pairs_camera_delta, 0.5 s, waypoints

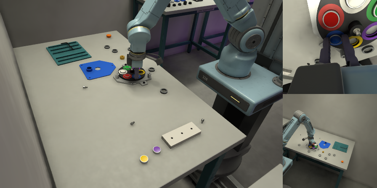R -21 -81 919, -5 78 62, -3 -62 78, 23. Base. Camera 543, 6 -78 -62

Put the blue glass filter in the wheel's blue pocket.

position x=+0 y=+0 z=-1 grip=+15 | base forward=+0 left=+0 turn_left=+0.0
